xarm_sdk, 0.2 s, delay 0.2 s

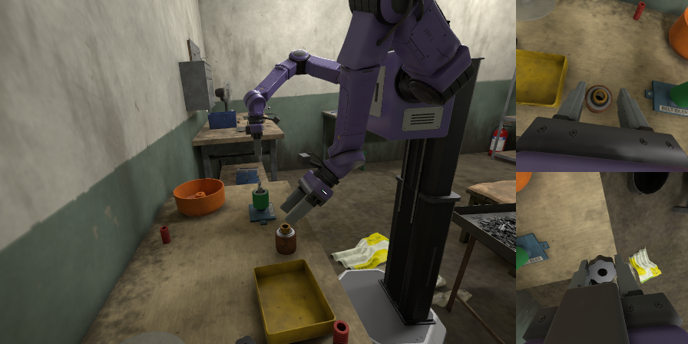R 521 -168 964, 0 0 -100, 1 -100 0, 42. L 438 291 914, 72 9 -69, 12 -99 0, 52. Camera 494 865 1246, 3 -94 -34, -100 -1 -7
right.set_servo_cartesian([520.6, -168.4, 964.5, -179.9, 0.3, 0.7])
right.set_gripper_position(378)
left.set_servo_cartesian([438.5, 291.3, 914.0, -179.8, -46.4, 6.5])
left.set_gripper_position(472)

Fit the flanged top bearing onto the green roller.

right.set_servo_cartesian([520.4, -168.2, 964.6, -179.9, 0.3, 0.7])
right.set_gripper_position(288)
left.set_servo_cartesian([450.4, 292.1, 889.0, -179.8, -46.3, 6.4])
